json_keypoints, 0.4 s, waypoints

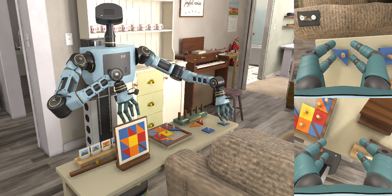R 407 -135 934, 33 14 -93, 38 -93 0, 69, tips 19 -43 131, 19 43 131, -19 43 131, -19 -43 131. L 620 425 832, 42 -4 -91, -9 -100 0, 30, tips 19 23 131, 19 -23 131, -19 -23 131, -19 23 131. Base. Camera 1298 -841 1407, -70 64 -31, 68 74 0
{"right": {"points": [366.5, -151.0, 1046.1, 389.9, -93.3, 934.2, 423.5, -175.8, 934.2], "thumb": [18.6, -42.6, 130.9], "index": [18.6, 42.7, 131.0], "middle": [-18.6, 42.6, 131.2], "ring": [-18.6, -43.1, 131.0]}, "left": {"points": [569.2, 430.0, 940.7, 617.5, 400.1, 832.1, 621.9, 449.9, 831.8], "thumb": [18.6, 23.1, 130.9], "index": [18.6, -23.1, 131.0], "middle": [-18.6, -23.4, 131.2], "ring": [-18.6, 23.3, 131.1]}, "base": [0.0, 0.0, 0.000]}

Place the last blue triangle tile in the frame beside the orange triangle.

{"right": {"points": [366.6, -151.0, 1046.0, 389.9, -93.2, 934.2, 423.6, -175.9, 934.1], "index": [18.6, 43.0, 130.6], "middle": [-18.6, 43.2, 130.8], "ring": [-18.6, -43.2, 130.9]}, "left": {"points": [570.4, 427.7, 925.5, 618.9, 404.6, 816.4, 622.3, 443.3, 816.6], "thumb": [18.6, 16.4, 130.9], "index": [18.6, -16.7, 131.0], "middle": [-18.6, -16.6, 131.2], "ring": [-18.6, 16.5, 131.1]}, "base": [-0.1, 0.2, 0.000]}
